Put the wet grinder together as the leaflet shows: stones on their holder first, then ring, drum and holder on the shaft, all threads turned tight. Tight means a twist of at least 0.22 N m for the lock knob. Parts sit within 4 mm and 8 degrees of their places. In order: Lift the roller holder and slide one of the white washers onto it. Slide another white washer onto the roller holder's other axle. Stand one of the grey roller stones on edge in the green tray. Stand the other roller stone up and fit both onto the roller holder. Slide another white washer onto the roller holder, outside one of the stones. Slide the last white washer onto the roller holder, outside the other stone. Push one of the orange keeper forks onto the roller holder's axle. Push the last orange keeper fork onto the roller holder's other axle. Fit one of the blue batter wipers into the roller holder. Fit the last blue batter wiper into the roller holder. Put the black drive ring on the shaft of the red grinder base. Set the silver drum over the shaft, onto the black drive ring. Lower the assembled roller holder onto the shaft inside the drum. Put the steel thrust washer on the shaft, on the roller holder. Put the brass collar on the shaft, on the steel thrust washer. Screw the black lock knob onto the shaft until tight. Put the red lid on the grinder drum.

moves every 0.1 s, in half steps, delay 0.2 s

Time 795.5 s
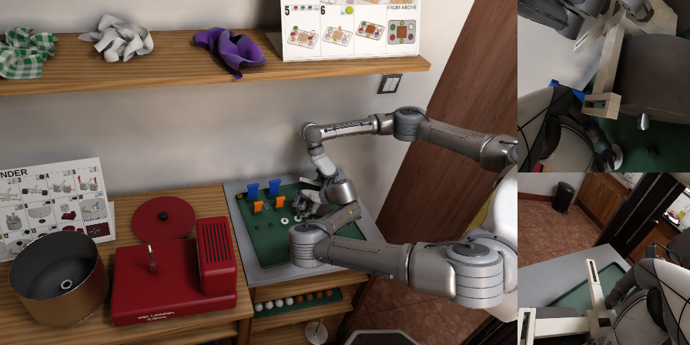C542 R588747509504600502560499420019t515528633i517577635m507548568r489546560e648670511 L563761482467592479555500416000t518455630i518442631m507453571r489455563e551694394

Rt504540482 L505474489521484472500t498510504i498490504m500500510r500502510e481508462
Rt504540482 Lt499507504i499493504r500502510
Rt504540482 Lt499505503i499496503
Rt504540482 Lt500499501i500503501
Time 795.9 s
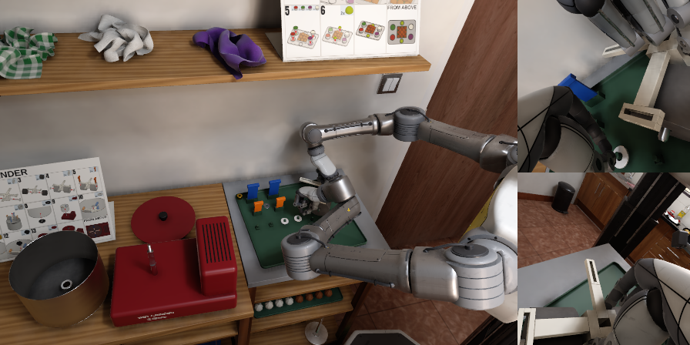C542 R588747509504600502560499420019t515528633i517577635m507548568r489546560e648671511 L564756481484598488562500422001t517462634i517435635m507453579r489457570e547695388

Rt504540482 Lt501496500i501506500
Rt504540482 Lt501495500i501506500
Rt504540482 L501496496t499504500i499496500
Rt504540482 L501496496500502502500t499509500i499491499
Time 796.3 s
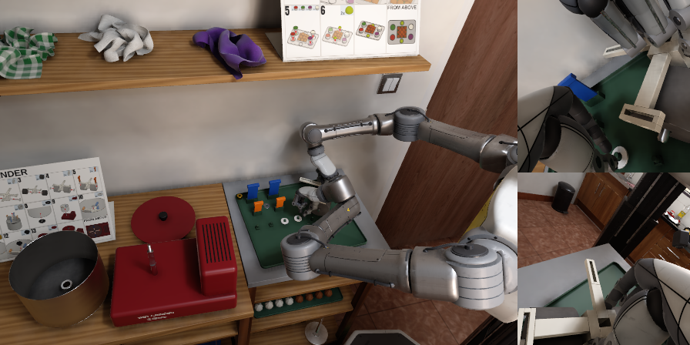C542 R588747509504600502560499420019t515528633i517577635m507548568r489546560e648670511 L564756481484598488562500422000t517458634i518441636m507453580r489457571e547695388

Rt504540482 L500498498497504505500t498512500i499487499
Rt504540482 L498498500493504511500t498512500i499488500
Rt504540482 L498500500491506512500t498511500i499488500
Rt504540482 L498504500490508514500t499509500i500491500
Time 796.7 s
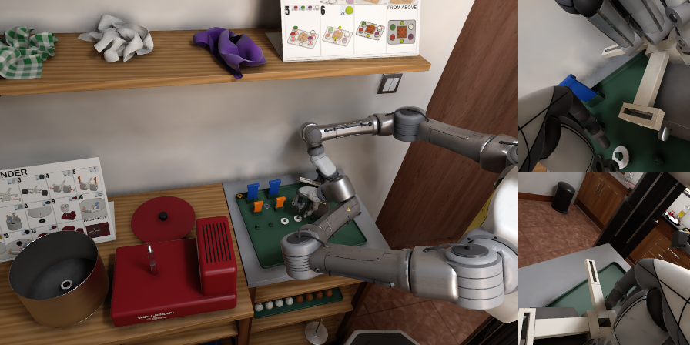C542 R588747509504600502560499420018t515528633i517577635m507548568r489546560e648670511 L563756481479597485560501420015t515471634i516427635m507453580r489457571e547694389

Rt504540482 L498508500490508516500i500495500
Rt504540482 L498508500490508516500i500498500
Rt504540482 L498506500491506512500
Rt504540482 L498504500494504509500
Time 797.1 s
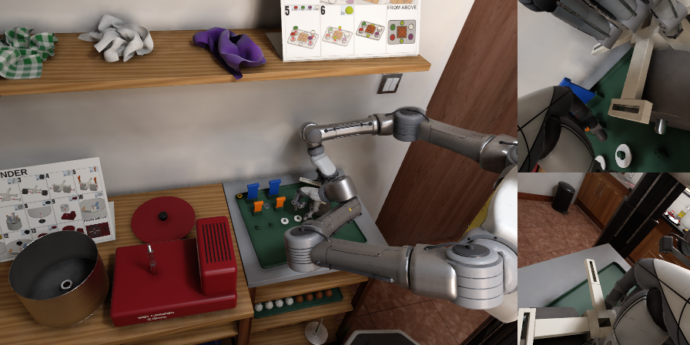C542 R588747509504600502560499420018t515528633i517577635m507548568r489546560e648670511 L562758481468592479555500417025t514478634i516421635m507453580r489457571e549693393

Rt504540482 L500502498497504505500
Rt504540482
Rt504540482
Rt504540482
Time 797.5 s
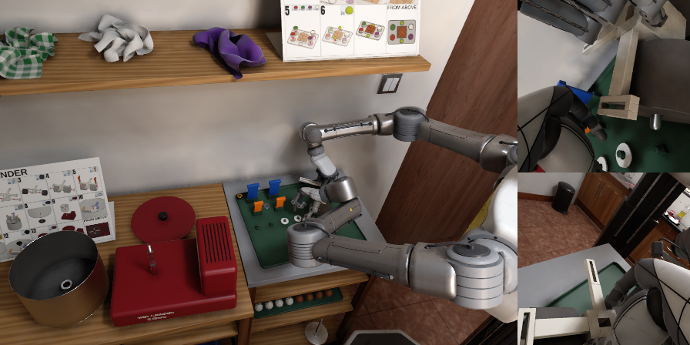C542 R588747509504600502560499420019t515528633i517577635m507548568r489546560e648670511 L562759481464591477553500415025t514478634i516421635m507453580r489457571e550693395

Rt504540482
Rt504540482 L501500496
Rt504540482 L501506496
Rt504540482 L503512497
Rt504540482 L504520499501500502500
Rt504540482 L506522500t501496500i500503500e511508507
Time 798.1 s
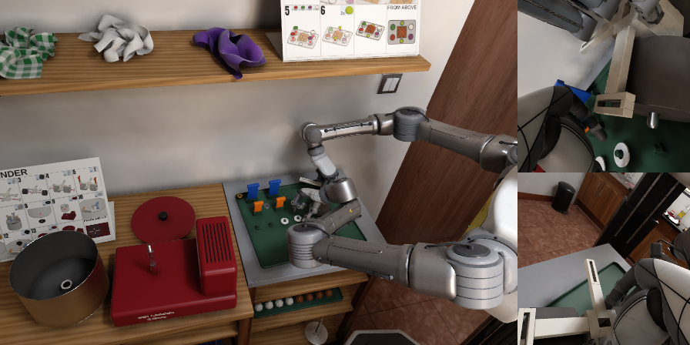C542 R588747509504600502560499420019t515528633i517577635m507548568r489546560e648670511 L562761481464591477553500415025t514478634i516421635m507453580r489457571e551694395

Rt504540482 L505516497t501494500i500504500
Rt504540482 L503508497t501494500i500504500
Rt504540482 Lt501495500i500504500
Rt504540482 Lt501496500i500504500
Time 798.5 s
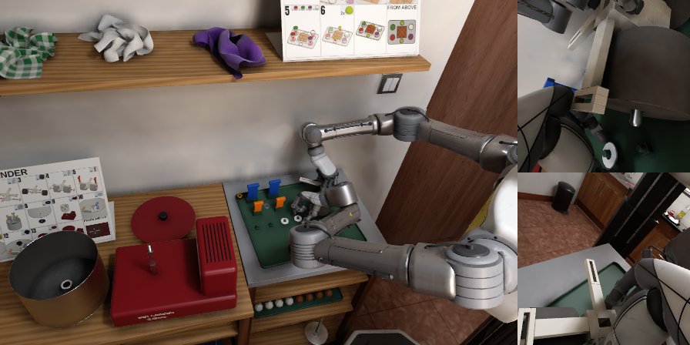C542 R588747509504600502560499420019t515528633i517577635m507548568r489546560e648670511 L562765482464590478553501415018t515473634i517424635m507453580r489457571e552695396

Rt504540482 Lt501496500i500504500
Rt504540482 Lt501496500i500505500
Rt504540482 Lt501496500i500502500
Rt504540482 Lt500494498i500506498m500500499r500500499
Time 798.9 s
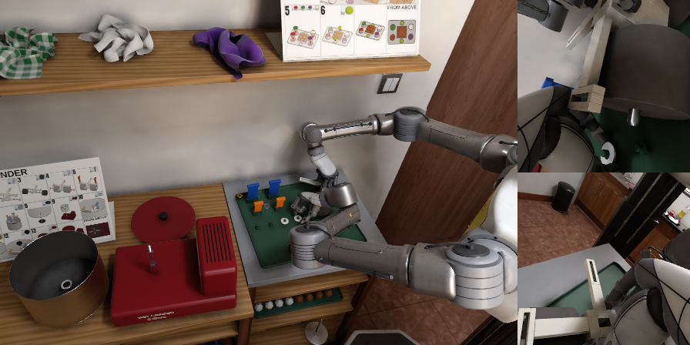C542 R588747509504600502560499420019t515528633i517577635m507548568r489546560e648670511 L562765482464590478553501415013t515469635i517428636m507453580r489457571e552695396

Rt504540482 Lt501487496i502513496m500500497r500500497
Rt504540482 L500492498t502481494i503520494m500500496
Rt504540482 L501486496500498498500t502481494r500500497
Rt504540482 L501478496502498499500t501481494m500500497r500500497
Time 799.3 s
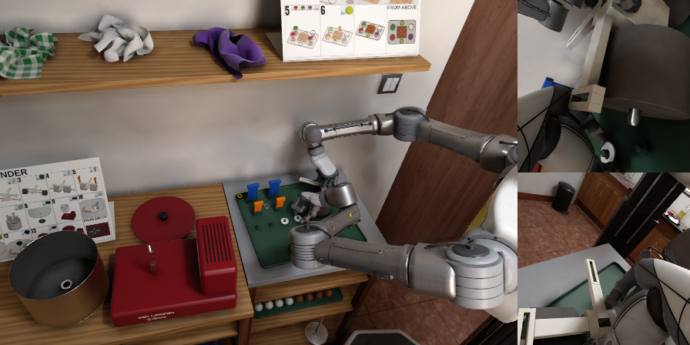C542 R588747509504600502560499420019t515528633i517577635m507548568r489546560e648670511 L562764482464590478553501415007t516464633i517430635m507453577r489457569e552695396

Rt504540482 L504474493506496493500t500487495i502518494m500500497r500500497
Rt504540482 L506466491513492483500t500493498i502513496m500500497r500500497
Rt504540482 L505462489520486472500t499495499i501507498m500500497r500499497
Rt504540482 L505472489522484471500t498511504i498491503m499500506r500500506e479506460
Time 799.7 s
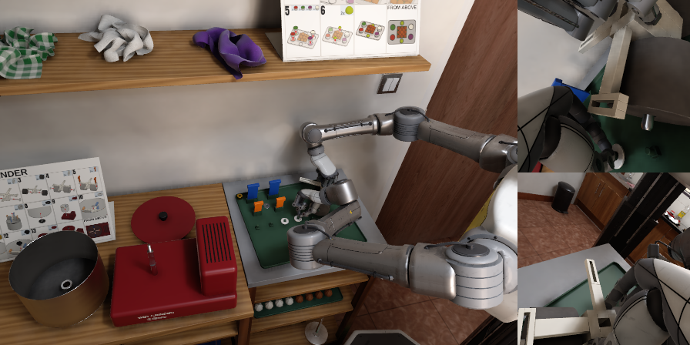C542 R588747509504600502560499420019t515528633i517577635m507548568r489546560e648670511 L563759482470594481556501417000t518454630i518442632m507453574r489457565e550694393

Rt504540482 L502486490513490483500t498508504i498494503
Rt504540482 L501494496503496495500t499505503i499496503
Rt504540482 Lt500499501
Rt504540482 Lt501496500i501504500m500500501
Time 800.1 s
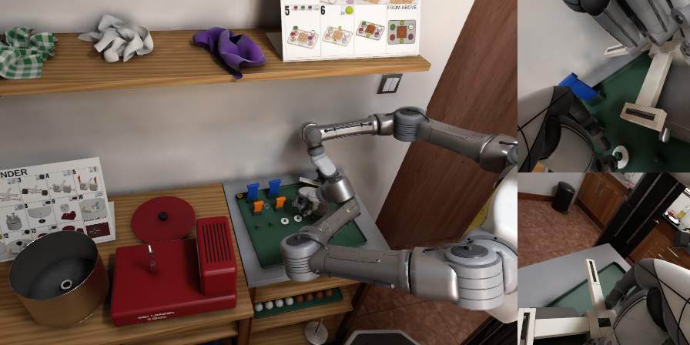C542 R588747509504600502560499420019t515528633i517577635m507548568r489546560e648670511 L564756481485598489563501422001t517462634i517435635m506453579r489457571e547695387

Rt504540482 Lt501496500i501506500
Rt503540482 Lt500496500i500505500
Rt503540482 Lt500498500
Rt503540482 Lt499506500i499495500
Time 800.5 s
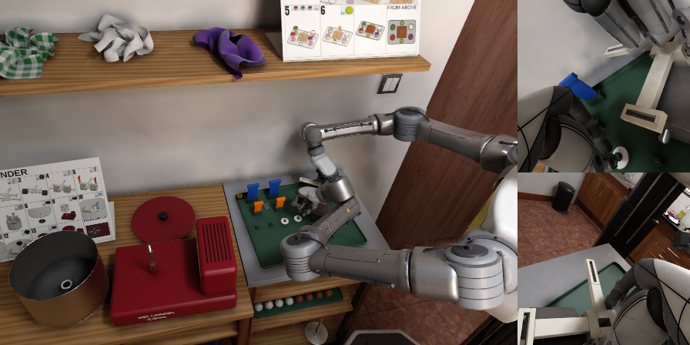C542 R588747509504600502560499420019t515528633i517577635m507548568r489546560e648670511 L564756481485598489563501422000t517457634i518441636m506453580r489457571e547695387

Rt503540482 L500496498500500502500t498510500i499491500
Rt503540482 L500496498497502503500t498513500i499488500
Rt503540482 L500496498497504505500t498512500i499488500
Rt503540482 L500498498494504507500t498511500i499488500
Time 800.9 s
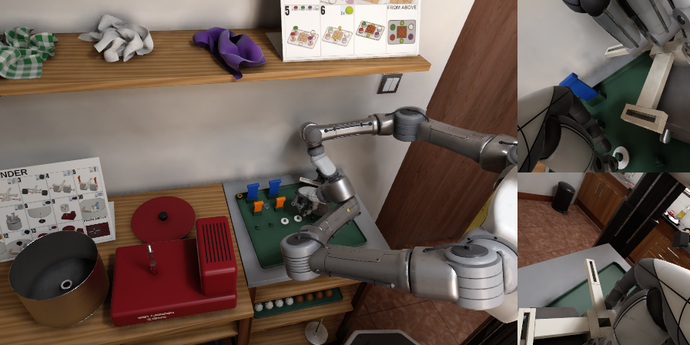C542 R588747509504600502560499420019t515528633i517577635m507548568r489546560e648670511 L564756481483598487562501422009t516467634i517432636m506453580r489457571e547695388

Rt503540482 L500500498494506509500t499509500i500490500
Rt503540482 L500500498493506511500i500494500
Rt503540482 L498502500493506511500
Rt503540482 L498504500491506510500
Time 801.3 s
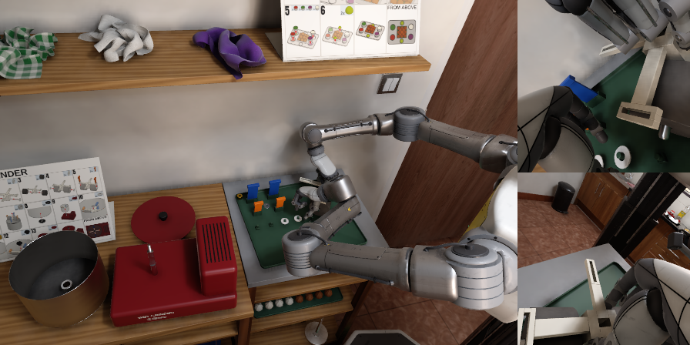C542 R588747509504600502560499420019t515528633i517577635m507548568r489546560e648670511 L563756481477596484559501419024t514477634i517421636m506453580r489457571e548694390

Rt503540482 L500504498491506510500
Rt503540482 L500504498493506511500
Rt503540482 L499504498493506511500
Rt503540482 L500504498496504507500
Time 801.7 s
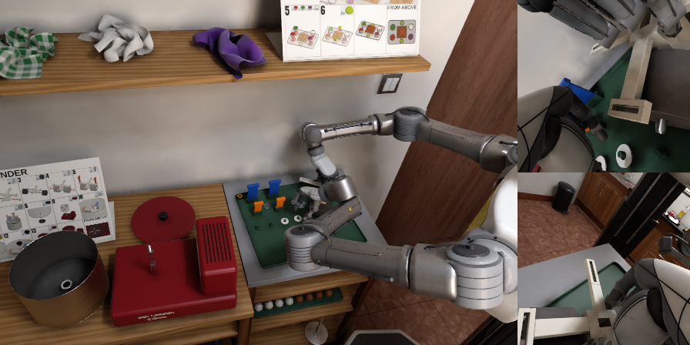C542 R588747509504600502560499420019t515528633i517577635m507548568r489546560e648670511 L562758481468592479555500417025t514478634i517421636m506453580r489457571e549693394

Rt503540482 L500502498497502505500
Rt503540482
Rt503540482
Rt503540482
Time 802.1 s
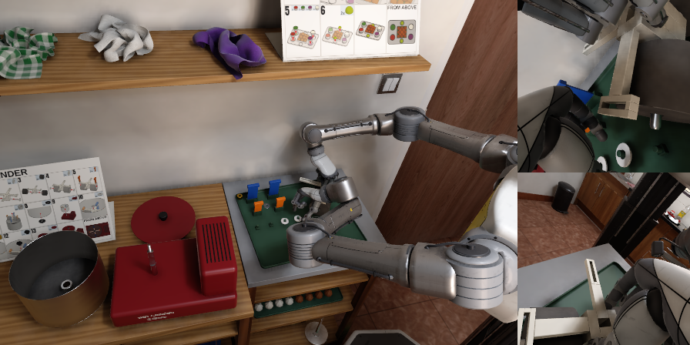C542 R588747509504600502560499420019t515528633i517577635m507548568r489546560e648670511 L562759481464591477554500416025t514478634i517421636m506453580r489457571e550693395

Rt503540482
Rt503540482
Rt503540482 L503502497
Rt503540482 L503506497
Rt503540482 L505514497502502500500
Rt503540482 L504522499
Rt503540482 L504522499e509506506
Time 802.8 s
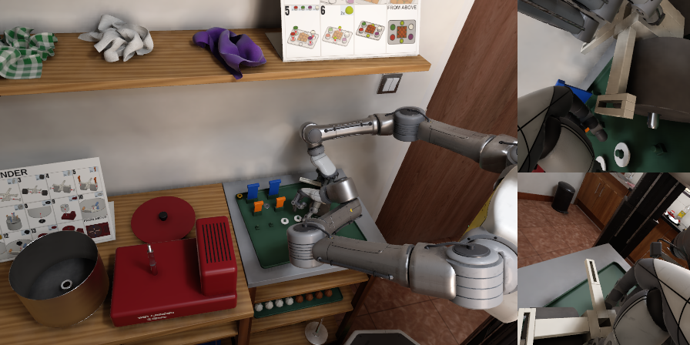C542 R588747509504600502560499420019t515528633i517577635m507548568r489546560e648670511 L562760481464591477554500416025t514478634i517421636m506453580r489457571e551694395

Rt503540482 L504514499
Rt503540482 L505506497
Rt503540483
Rt503540482 L501498496
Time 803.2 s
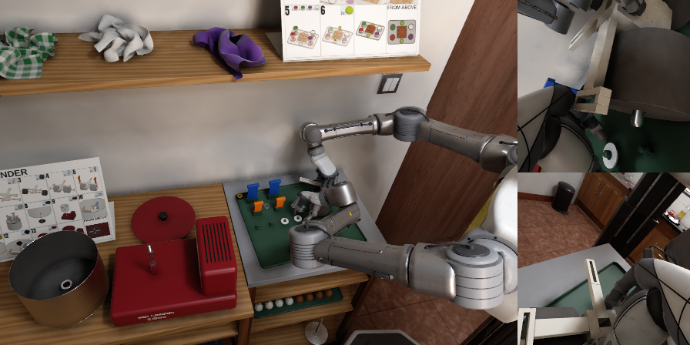C542 R588747509504600502560499420019t515528633i517577635m507548568r489546560e648670511 L563765482464591478553500415025t514478634i517421636m506453580r489457571e552695396

Rt503540482 Lt501496500i500503500
Rt503540482 Lt501494500i500506500
Rt503540483 Lt501494500
Rt503540483 Lt501495500i500506500
Rt503540482 Lt501495500i500506500
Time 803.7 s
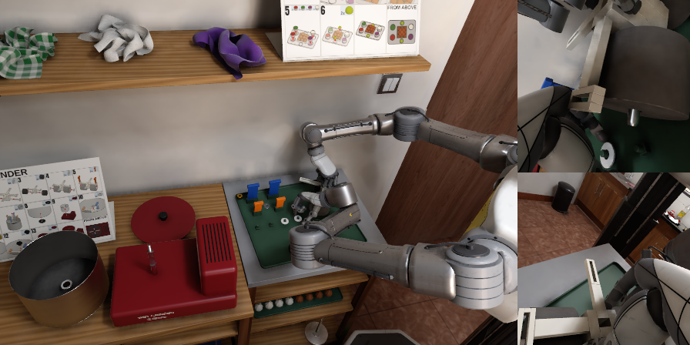C542 R588747509504600502560499420019t515528633i517577635m507548568r489546560e648670511 L563765482464591478553501415019t515474634i517424636m506453580r489457571e552695395

Rt503540482 Lt501496500i500506500
Rt503540482 Lt501496500i500501499
Rt503540483 Lt500496499i500507498
Rt503540483 Lt501489497i502515496m500500497r500499498
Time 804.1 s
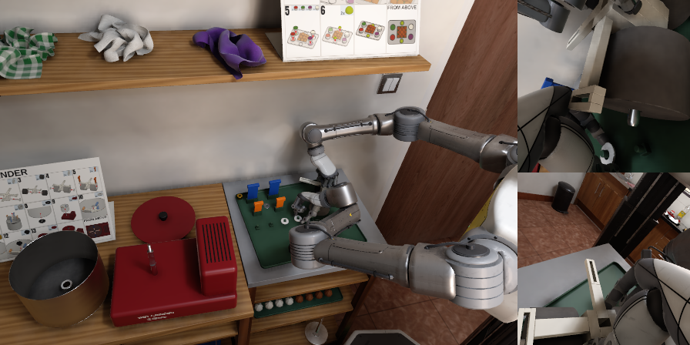C542 R588747509504600502560499420019t515528633i517577635m507548568r489546560e648670511 L563765482464591478553501415013t515469635i517428636m506453580r489457571e552695396

Rt503540482 Lt502482494i503522493r500500497
Rt503540482 Lt501481494i503522493m500500496r500500497
Rt503540482 Lt501481494i503522493m500500497r500500497
Rt503540483 Lt501481494m500500497r500500497
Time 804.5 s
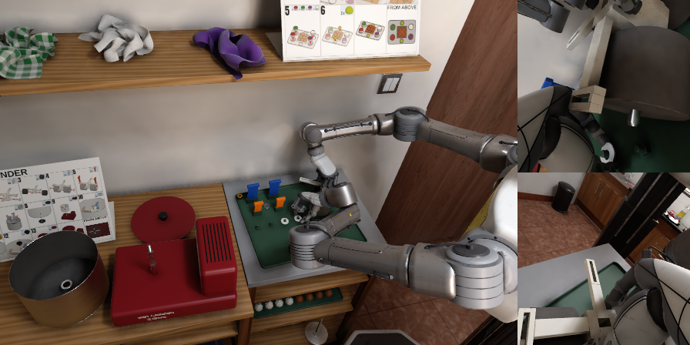C542 R588747509504600502560499420019t515528633i517577635m507548568r489546560e648670511 L563765482464591478553501415010t516468634i517429636m507453578r489456569e552695396

Rt503540483 L501498496t501482494m500500497r500500497
Rt503540483 Lt501482494m500500497r500500497
Rt503540482 Lt501487496i502516495
Rt503540482 Lt500496499i500505499m500500501r500500501
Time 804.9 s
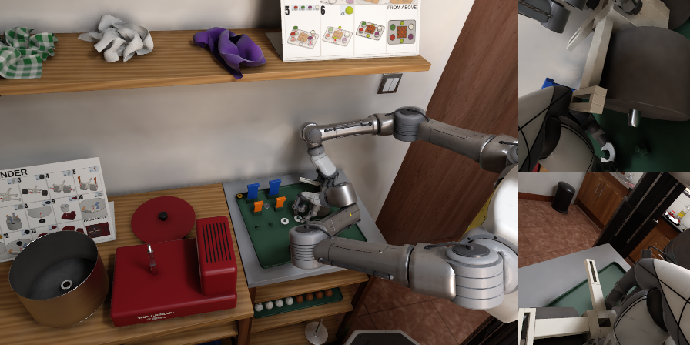C542 R588747509504600502560499420019t515528633i517577635m507548568r489546560e648670511 L563765482464591478553501415010t516467634i517430636m507453573r489456564e552695396

Rt503540483 Lt500501500i500499500m500500502r500500502
Rt503540483
Rt503540483 Lt500501500i500499500
Rt503540483
Rt503540482 Lt499503500i500497500
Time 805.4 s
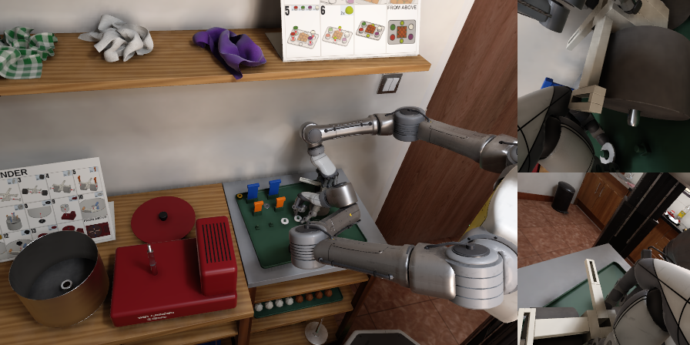C542 R588747509504600502560499420019t515528633i517577635m507548568r489546560e648670511 L563765482464591478553500415013t515469634i516427636m507453574r489456566e552695395

Rt503540483 Lt499506500i500495499m500500502r500500502
Rt503540483 Lt499505500m500501503r500500504
Rt503540483 Li500498500m500501504
Rt503540483 Lm500500502r500500503
Rt503540483 Li500501500m500500502
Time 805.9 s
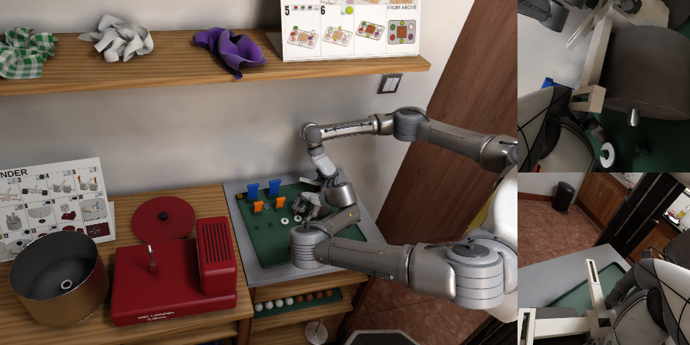C542 R588747509504600502560499420019t515528633i517577635m507548568r489546560e648670511 L563765482464591478553501415021t514475634i517422635m507454578r489456570e552695395

Rt503540483 L501498496502500500500m500499502
Rt503540483 L501500496505502503500
Rt503540483 L503500495
Rt503540483 L503500495503502503500
Rt503540482
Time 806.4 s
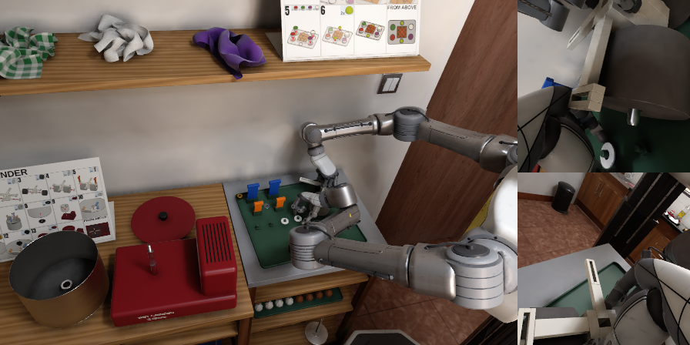C542 R588747509504600502560499420019t515528633i517577635m507548568r489546560e648670511 L563765482463591480552503415021t514475634i517423635m507453580r489456571e552696395

Rt503540482 L501500496502502500500
Rt503540483 Lt500501500
Rt503540483 Lt500497500i499503500
Rt503540483 Lt501496500i500504500
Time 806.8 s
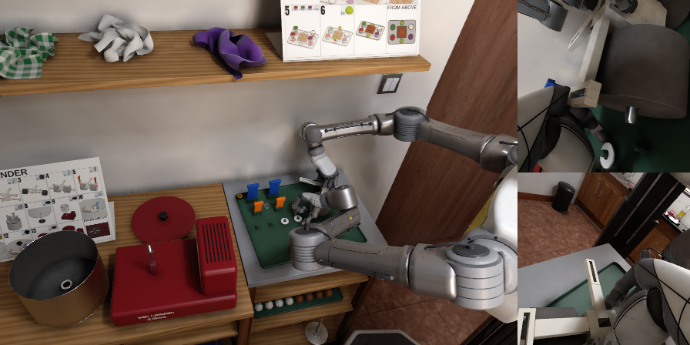C542 R588747509504600502560499420019t515528633i517577635m507548568r489546560e648670511 L563765482462591482551504414021t514475634i517423635m507453580r489456571e552696394

Rt503540482 Li500504500
Rt503540482 Lt501496500i500505500
Rt503540483 Lt501495500i500505500
Rt503540483 Li499500500
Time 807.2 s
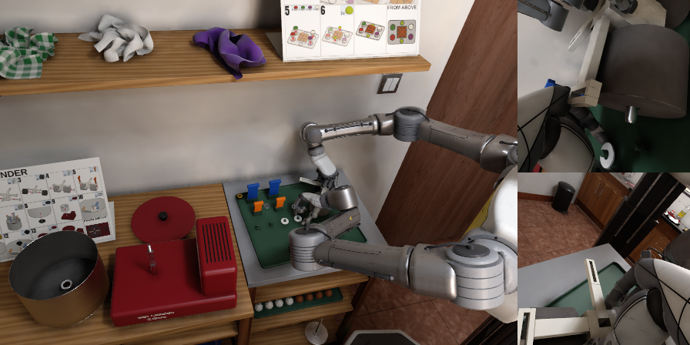C542 R588747509504600502560499420019t515528633i517577635m507548568r489546560e648670511 L563765482462591482551504414019t514474634i517426635m507453580r489456571e552696394

Rt503540483 Lt501494500i500499500
Rt503540482 Lt501493500
Rt503540482 Lt501493500
Rt502540482 Lt502492499
Rt502540483 Lt502490499
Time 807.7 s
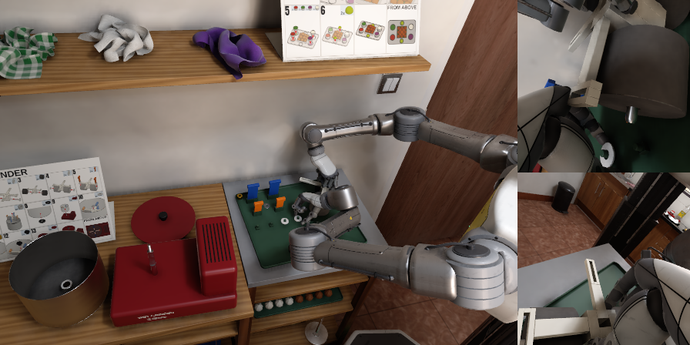C542 R588747509504600502560499420019t515528633i517577635m507548568r489546560e648671511 L563765481462591482551504414018t514474635i516426636m507453580r489456571e552696394

Rt502540483
Rt502540482
Rt502540482 Lt502490499
Rt502540482 Lt502490499
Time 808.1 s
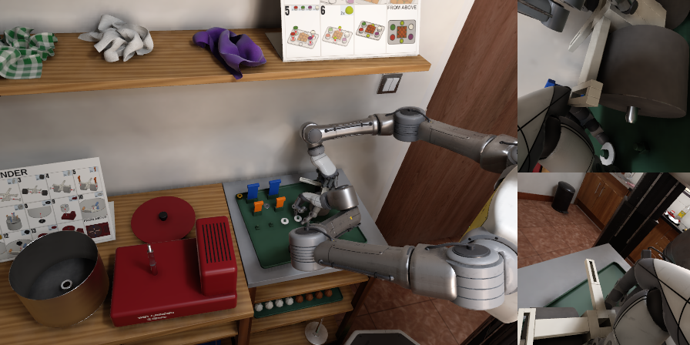C542 R588747509504600502560499420019t515528633i517577635m507548568r489546560e648671511 L563765481462591481551504414016t515472636i516426636m507453580r489456571e552696394

Rt502540483 Lt502489499
Rt502540483 Lt502488499
Rt502540482 Lt502487498
R501488496t502540482 Lt503486498
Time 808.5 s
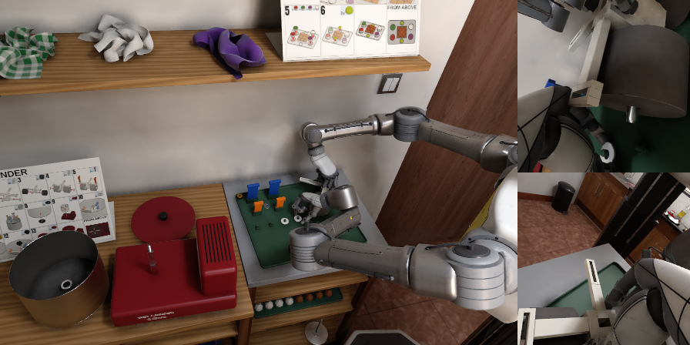C542 R588747509504600502560499420019t515528633i517577635m507548568r489546560e648671511 L563765481462591481551504414015t515470636i516426636m507453580r489456571e552696394

Rt502540482 Lt503486498
Rt502540483
Rt502540483 Lt502486496i501507498
Rt502540482 Lt503479493i502515496m500500497r500500497
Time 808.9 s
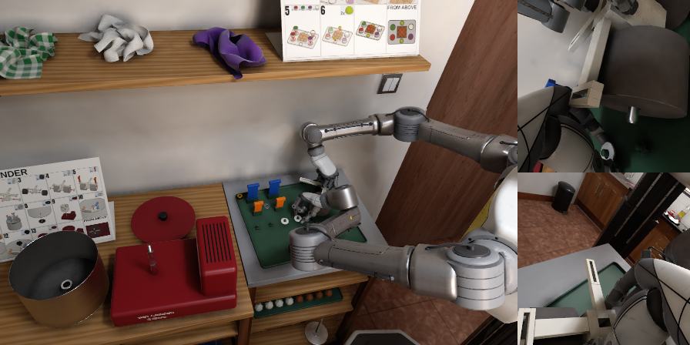C542 R588747509504600502560499420019t515528633i517577635m507548568r489546560e648671511 L563765481462591481551504414012t515467637i516426636m507453580r489456571e552696394

Rt502540482 Lt504472490i503522494
Rt502540482 Lt503472490m500500496r500500497
Rt502540482 Lt503472490m500500497r500500497
Rt502540483 Lt503472490m500500497r500500497
